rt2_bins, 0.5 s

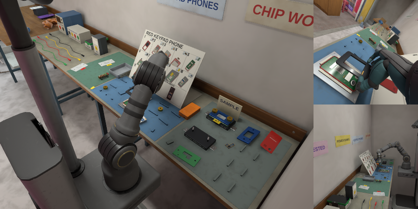R 405 303 73, -18 1 -98, -2 100 1, 31, tips 13 10 92, 13 69 92, 6 38 53. Base. Camera -171 -419 704, 54 55 -63, 72 -69 1

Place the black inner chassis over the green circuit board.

0 109 120 105 130 152 131 207 128 128 128 128 128 128 128 128 128 128 128 128
